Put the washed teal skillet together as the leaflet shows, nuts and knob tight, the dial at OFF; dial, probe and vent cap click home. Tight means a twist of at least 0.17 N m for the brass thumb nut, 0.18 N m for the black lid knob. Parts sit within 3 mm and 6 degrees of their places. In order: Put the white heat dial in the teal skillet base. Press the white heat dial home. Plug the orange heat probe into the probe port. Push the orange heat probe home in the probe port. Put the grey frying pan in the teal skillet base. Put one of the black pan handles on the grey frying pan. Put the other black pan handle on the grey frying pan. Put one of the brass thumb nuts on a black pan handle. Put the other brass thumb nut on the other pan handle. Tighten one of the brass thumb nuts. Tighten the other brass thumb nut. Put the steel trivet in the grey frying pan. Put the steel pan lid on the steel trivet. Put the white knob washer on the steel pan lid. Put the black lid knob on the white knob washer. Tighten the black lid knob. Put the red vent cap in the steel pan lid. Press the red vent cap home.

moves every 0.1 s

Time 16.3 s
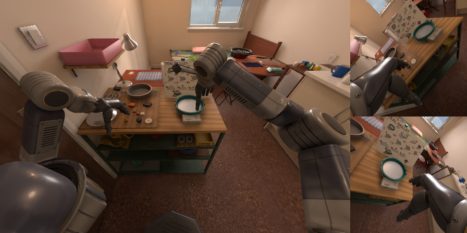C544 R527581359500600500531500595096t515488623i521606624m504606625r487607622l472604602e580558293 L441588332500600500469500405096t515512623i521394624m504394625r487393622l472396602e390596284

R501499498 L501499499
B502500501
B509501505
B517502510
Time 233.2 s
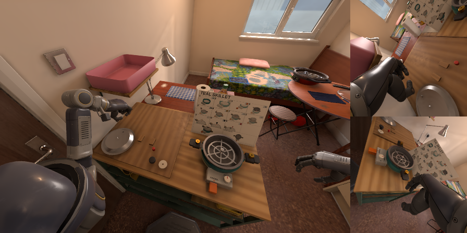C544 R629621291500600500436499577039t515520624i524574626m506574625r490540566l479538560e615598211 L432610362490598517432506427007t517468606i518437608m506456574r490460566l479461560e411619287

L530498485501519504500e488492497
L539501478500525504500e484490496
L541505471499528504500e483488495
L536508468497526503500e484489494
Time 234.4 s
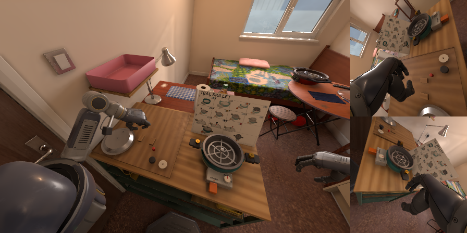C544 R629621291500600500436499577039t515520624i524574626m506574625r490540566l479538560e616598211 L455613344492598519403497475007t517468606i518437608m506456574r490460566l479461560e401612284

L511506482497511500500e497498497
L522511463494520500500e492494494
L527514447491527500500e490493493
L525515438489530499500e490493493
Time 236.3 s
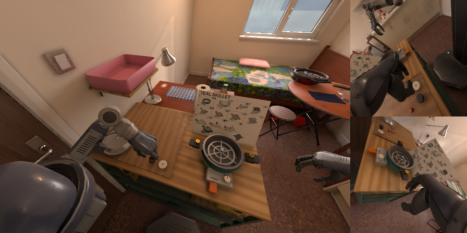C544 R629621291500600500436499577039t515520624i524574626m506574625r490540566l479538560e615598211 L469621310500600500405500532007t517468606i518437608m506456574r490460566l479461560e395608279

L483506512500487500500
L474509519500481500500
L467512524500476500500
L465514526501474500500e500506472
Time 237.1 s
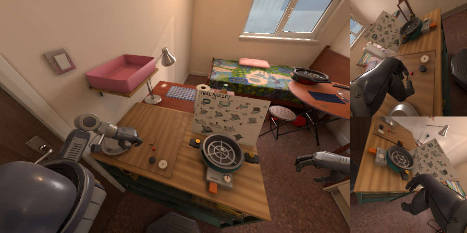C544 R629621292500600501436499577039t515520624i524574626m506574625r490540566l479538560e616598211 L444631331501600499406501466007t517468606i518437608m506456574r490460566l479461560e396614261

L465513526501474501500e503504491
L466513526500474500500e503503494
L465513527500473500500e505505498
L465513527501473501500e515514504
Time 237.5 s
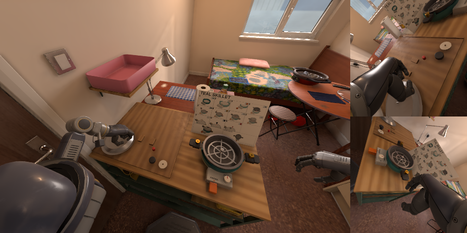C544 R629621292500600501436499577039t515520624i524574626m506574625r490540566l479538560e616598211 L431637341501600499423500436007t517468606i518437608m506456574r490460566l479461560e398616258

L466513527501474501500e524521510
L467513526501474501500e525520514
L467513526500474501500e516511513
L466513526500474500500e506503511
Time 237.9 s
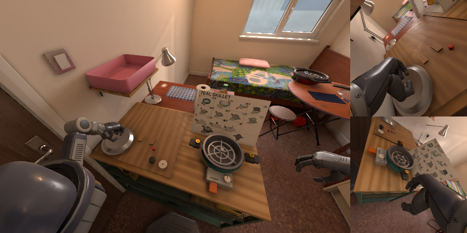C544 R629621291500600500436499577039t515520624i524574626m506574625r490540566l479538560e615598211 L414643355500600499459499409007t517468606i518437608m506456574r490460566l479461560e407623262

L468514525501475500500e502500510
L478516517501483501500
L489516509501491501500
L496510503
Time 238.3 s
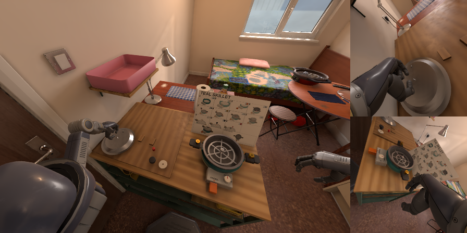C544 R629621291500600500436500577039t515520624i524574626m506574625r490540566l479538560e616598211 L405650363500600500485500401007t517468606i518437608m506456574r490460566l479461560e408624265

hold
hold
L501499499500500500500
hold
L500503500
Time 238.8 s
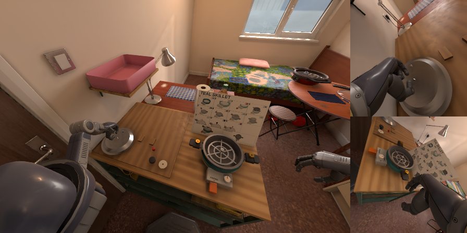C544 R629621291500600500436499577039t515520624i524574626m506574625r490540566l479538560e616598211 L404651363500600500485500401007t517468606i518437608m506456574r490460566l479461560e408624265

L499510502
L499515502
L500517501
L500515500
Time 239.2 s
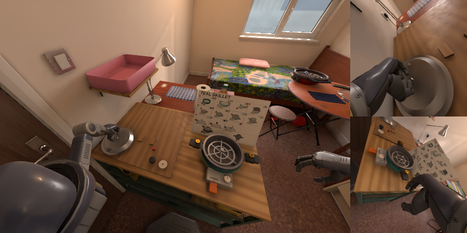C544 R629621291500600500436499577039t515520624i524574626m506574625r490540566l479538560e616598211 L404657364500600500485500401007t517468606i518437608m506456574r490460566l479461560e410625265

L500512500
L500508500
L500505499
hold
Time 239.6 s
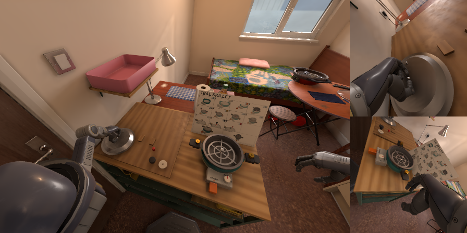C544 R629621291500600500436499577039t515520624i524574626m506574625r490540566l479538560e616598211 L404661364500600500485500401007t517468606i518437608m506456574r490460566l479461560e412626265

L499500499
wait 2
Lt500496500i500505500
hold
Lt500496500i501505500
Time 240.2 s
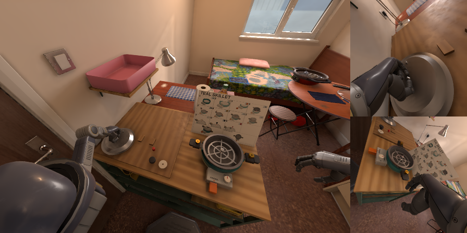C544 R629621291500600500436499577039t515520624i524574626m506574625r490540566l479538560e616598211 L404661364500600500485500401002t517466606i518441608m506456574r490460566l479461560e412626265

Li501505500
Li501505500
Lt500498500i500505500
Lt500498500i500500499
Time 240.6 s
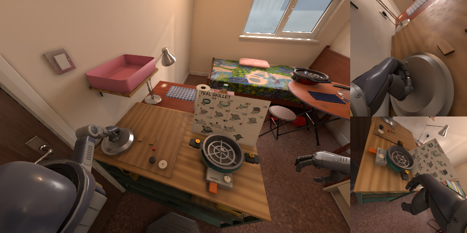C544 R629621291500600500436499577039t515520624i524574626m506574625r490540566l479538560e616598211 L404661364500600500485500401000t517464606i519445609m506456574r490460566l479461560e412626265

Lt501500500i500500499
L500501499t501493495i502509494m500500499r500500499l500500499
L500501499t503484489i504518488m500500497r500500497l500500497
L500501499t503478484i505523483l501500497
Lm500500497r500500497
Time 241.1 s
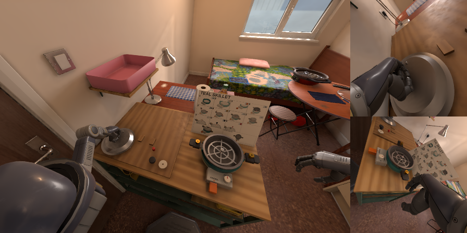C544 R629621291500600500436499577039t515520624i524574626m506574625r490540566l479538560e616598211 L404661364500600500485500401000t518462605i519446607m506456572r490460564l479461557e412626265

Lt503479486i505520485m500500497r500500497l501499498
Lt503477483i505522482m500500497l500500498
Lm500500497r500500497l500500498
Lm500500497r500500497l500500498
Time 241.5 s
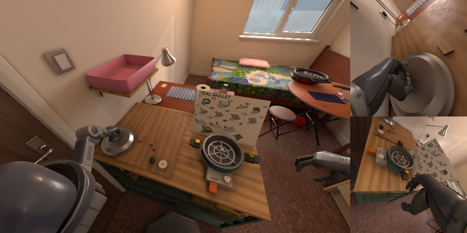C544 R629621292500600501436499577039t515520624i524574626m506574625r490540566l479538560e615598211 L404661364500600500485500401000t518462606i519447608m506456568r490460561l479461555e412626265

Lm500500497l500499498
Lm500500497r500499497l500499498
hold
L500497499m500499497l500499498
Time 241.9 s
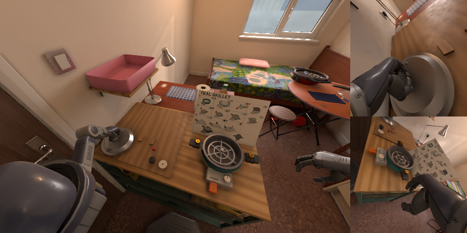C544 R629621292500600501436499577039t515520624i524574626m506574625r490540566l479538560e615598211 L404661364500600501485500401000t518462606i519447608m506456565r491459557l479460552e412626265

L500491499499500500500r499499499
L506485498t503479484i505521483l500499499
L518482496t502483488i504518487m500499498r499499499l500499499
L532482494t502487491i503514490r500499498
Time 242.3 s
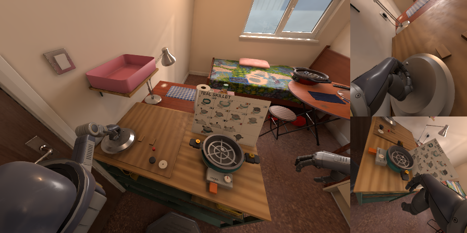C544 R629621291500600500436500577039t515520624i524574626m506574625r490540566l479538560e616598211 L407657363500600500485500401000t517462606i519447608m506455563r490459556l478458551e412626264

L543483492t502488492
L549485491t502485490i504516488r500498499e513507499
L550485491t502483488i504518486m500500501e512506500
L550486490t503480486i505519484r500499501e512505503
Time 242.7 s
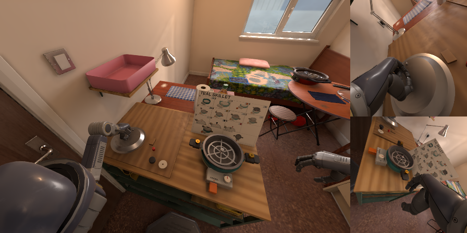C544 R629621291500600500436500577039t515520624i524574626m506574625r490540566l479538560e615598211 L425651360500600500485500401000t518462606i519447609m506454561r490457555l478458550e418630264

L550486490t503478484i505521482e511504506
L550486490t504477483i506522481e508503509
L550486491t504475482i506524480
L551486491
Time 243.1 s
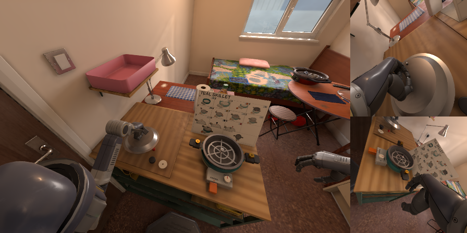C544 R629621291500600500436499577039t515520624i524574626m506574625r490540566l479538560e615598211 L450644356500600500485500401000t518462606i519447609m506454562r490457556l478458550e422631267

L551486491
L550486490
L549486490e502492531
L549486491e504489537
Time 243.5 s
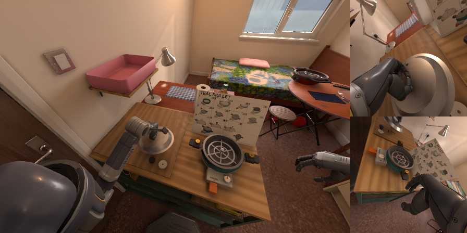C544 R629621291500600500436499577039t515520624i524574626m506574625r490540566l479538560e615598211 L472638351500600500485500401000t518462607i519447609m506454562r490457556l478458550e424630277

L549486491499499500500e510488540
L550486491e516487541
L551486490500500499500e521486540
L550486490e527485538
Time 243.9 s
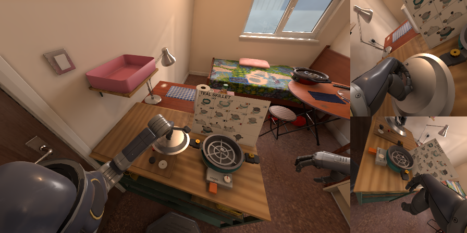C544 R629622291500600500436500577039t515520624i524574626m506574625r490540566l479538560e615598211 L494633347500600499486499401000t518462607i519447609m506454562r490457556l478458550e431624294

L550486490e532484536
L550485491e537482533
L550485490e540481528
L550486490e542480523
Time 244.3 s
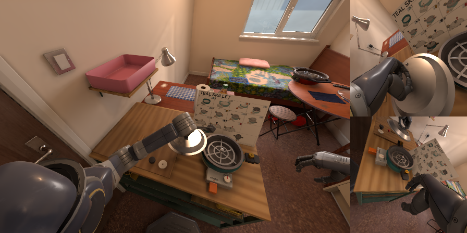C544 R629622291500600500436499577039t515520624i524574626m506574625r490540566l479538560e615598211 L516627343500600499486499401000t518462607i519447609m506454562r490457556l478458550e447617308

L549486490e544480519
L549486490e545479514
L549485491e546478510
L549486491e545477505
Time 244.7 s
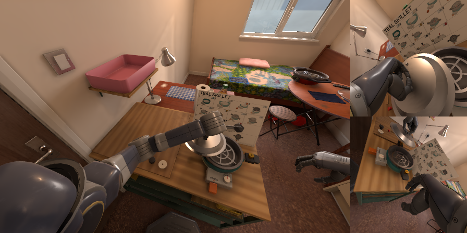C544 R629621291500600500436499577039t515520624i524574626m506574625r490540566l479538560e615598211 L538621339500600499486499401000t518462607i519447609m506454562r490457556l478458550e466608314

L548488490e544478501
L544495491e538482496
L538506492e531488493
L529516495
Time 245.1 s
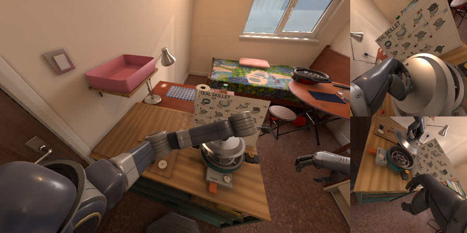C544 R629622291500600501436499577039t515520624i524574626m506574625r490540566l479538560e615598211 L558620335499600499486499401000t518462607i519447609m506454562r490457556l478458550e482600313

L517524497
L507526498
L502525498
L499521499
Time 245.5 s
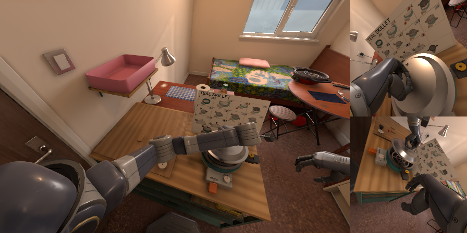C544 R628621291500600500436499577039t515520624i524574626m506574625r490540566l479538560e615598211 L564631334500600499486499401000t518462607i519447609m506454562r490457556l478458550e484603310

L498517499500499500500
L498510500
hold
hold
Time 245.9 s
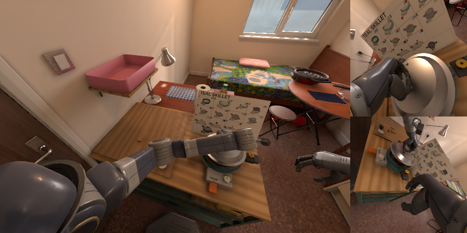C544 R629622291500600501436499577039t515520624i524574626m506574625r490540566l479538560e615598211 L564636334500600499487499401000t518462607i519447609m506454562r490457556l478458550e484605308

hold
hold
L500500500504501500500
L500502500508502501500
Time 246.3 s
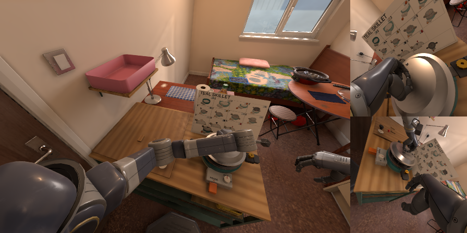C544 R629622291500600500436499577039t515520624i524574626m506574625r490540566l479538560e615598211 L564637335499600503486503401000t518462607i519447609m506454562r490457556l478458550e483606308

L500506500508502501500
L499509500505501500500
L499510499503500500500
L498510500501500500500
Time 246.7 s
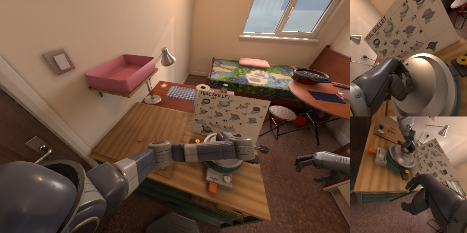C544 R629621291500600500436499577039t515520624i524574626m506574625r490540566l479538560e615598211 L564641335499599510484510402000t518462607i519447609m506454562r490457556l478458550e483607307

L499508499
L499505499e500499501
L499502499
hold
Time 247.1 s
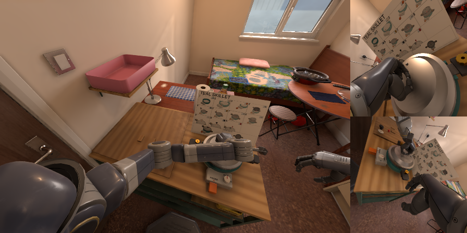C544 R629621291500600501436499577039t515520624i524574626m506574625r490540566l479538560e615598211 L564643335499599510484510402000t518462607i519447609m506454562r490457556l478458550e482608307

hold
L499499500500500500500
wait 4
Lt503476481i506524478
hold
hold
Lt503477483i506523480
L498500499t501488493i503513492
L498502499500499500500t500501500i500501500
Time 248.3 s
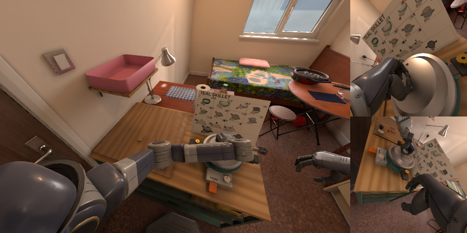C544 R629621291500600501436499577039t515520624i524574626m506574625r490540566l479538560e615598211 L564643335499599510485510402000t517462607i519447609m506454562r490457556l478458550e482608307

Lt500502500i500499500
Lt500503500i500497500
L499501499500501500500t500504500i499495500
L499500499t500508500i499489500m500501503r500502502l500502502
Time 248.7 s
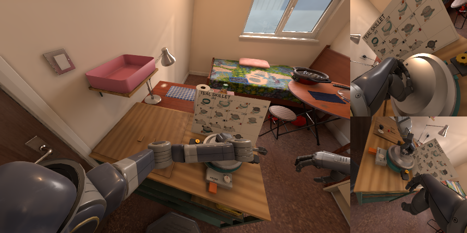C544 R629621291500600501436499577039t515520624i524574626m506574625r490540566l479538560e615598211 L564643335499599510485510402002t517466606i518444609m506454562r490457556l478458550e482608307

L498491499t499518500i497480499m500501506r500503504l500501503
L498481499t497527504i497473499r500502507l501502506
L499471499500500500500t498518503i498483501m500500506l501501503
L496467499t499506501i499493502m500500505r500500503l501502503
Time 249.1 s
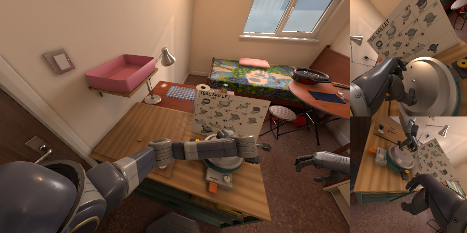C544 R629621291500600500436499577039t515520624i524574626m506574625r490540566l479538560e615598211 L564634335499599510484510402038t515490610i515418609m506455570r490459563l479460555e483606308

L483473497499499500500t500498500m500501505r500500502l501501503
L469485495499498500500t500497500m500501504r500500502
L459501493498497500500r500500502l500500502e471514503
L453513492498496500500i500501500r500500502e465520499
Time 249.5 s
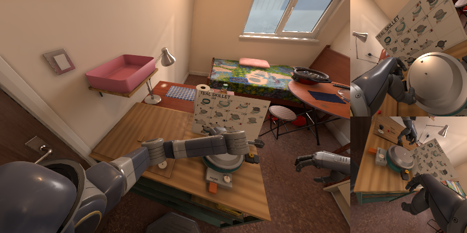C544 R629622291500600501436499577039t515520624i524574626m506574625r490540566l479538560e615598211 L550630333499600508488508401034t515487609i515419610m506457574r490459565l479461558e476608310

L451518491498496500500l500500501e461525493
L452519491499497500500e460526488
L452519491499497500500e460524483
L451520491498496500500e459523478
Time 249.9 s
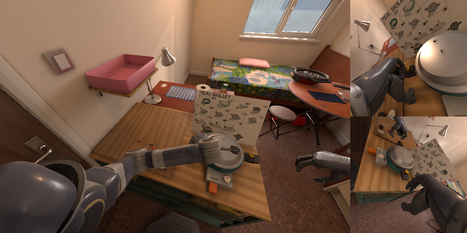C544 R629621291500600501436499577039t515520624i524574626m506574625r490540566l479538560e615598211 L532638330499600506492506401034t515487609i515420610m506457574r490459566l479461559e458619305

L451519491498496500500
L452519491498497501500
L454518492498497501500e462519462
L455518492498497500500e466518453
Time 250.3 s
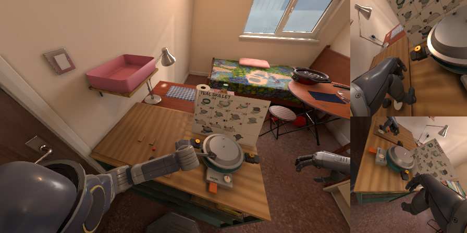C544 R629621291500600501436499577039t515520624i524574626m506574625r490540566l479538560e615598211 L510647326499600503498503400033t515487609i515420610m506457574r490459566l479461559e440629291

L458516493499497500500e471514451
L463513494499497500500e469502471
L464513495499497500500e459488494
L459516494499496500500e450480499
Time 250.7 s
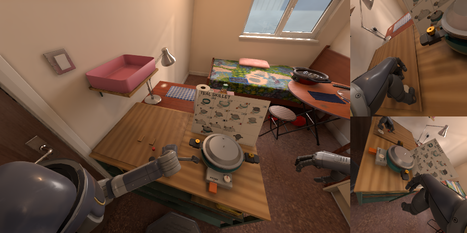C544 R629622292500600501436499577039t515520624i524574626m506574625r490540566l479538560e615598211 L494653324500600502502502400033t515487609i515420610m506457574r490459566l479461559e425630278

L456518493498496500500
L464514492
L475509494498499500500
L488505497499499500500
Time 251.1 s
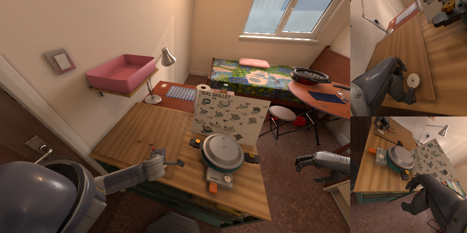C544 R629621291500600501436499577039t515520624i524574626m506574625r490540566l479538560e616598211 L481658322500600500505500400033t515487609i515420610m506457574r490459566l479461559e407621276

L496502499
hold
hold
L499504500
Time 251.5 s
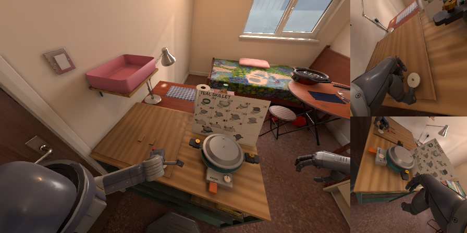C544 R629621291500600500436499577039t515520624i524574626m506574625r490540566l479538560e615598211 L480659322500600500505500400033t515487609i515420610m506457574r490459566l479461559e406620275

L499509500
L499511501
L500511501
L500510500
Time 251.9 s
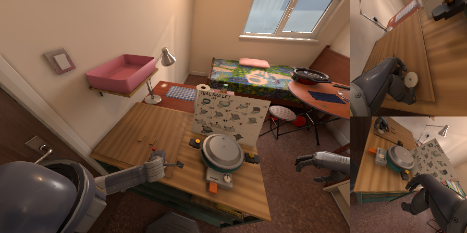C544 R629621291500600501436499577039t515520624i524574626m506574625r490540566l479538560e615598211 L480663322500600500505500400033t515487609i515420610m506457574r490459566l479461559e406620275

L499507499
L499504499
L499502499
hold
